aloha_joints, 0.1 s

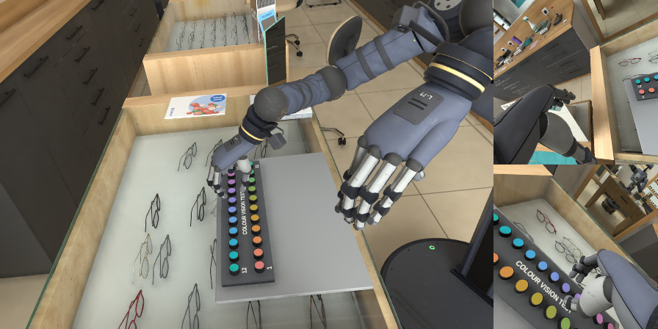R joints 47 34 -39 88 27 -80 43, 658 -265 863, 2 0 -100, 97 -23 2, 30, tips 15 24 125, 24 70 125, 6 69 125, -10 40 63, -22 40 57. L joints 93 30 -65 94 61 -97 56, 601 112 1116, 0 0 -100, -100 0 0, 96, tips 15 12 123, 21 -106 124, 4 -106 125, -13 -107 122, -28 -104 102. Torso joints 649. Base. Camera 886 356 1435, -32 -73 -61, -88 46 -9
[1.628, 0.520, -1.142, 1.640, 1.073, -1.700, 0.978, 1.00, 0.015, 0.012, 0.123, 0.021, -0.106, 0.124, 0.004, -0.106, 0.125, -0.013, -0.107, 0.122, -0.028, -0.104, 0.102, 0.827, 0.591, -0.678, 1.532, 0.465, -1.403, 0.748, 0.31, 0.015, 0.024, 0.125, 0.024, 0.070, 0.125, 0.006, 0.069, 0.125, -0.010, 0.040, 0.063, -0.022, 0.040, 0.057, 0.649, 0.000, 0.000, 0.000]

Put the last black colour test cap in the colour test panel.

[1.629, 0.521, -1.142, 1.641, 1.074, -1.701, 0.978, 1.00, 0.015, 0.012, 0.123, 0.021, -0.106, 0.124, 0.004, -0.106, 0.125, -0.013, -0.107, 0.122, -0.028, -0.104, 0.102, 0.852, 0.642, -0.675, 1.654, 0.515, -1.505, 0.784, 0.38, 0.015, 0.021, 0.125, 0.024, 0.073, 0.125, 0.006, 0.072, 0.125, -0.010, 0.041, 0.065, -0.022, 0.040, 0.059, 0.648, 0.000, 0.000, 0.000]
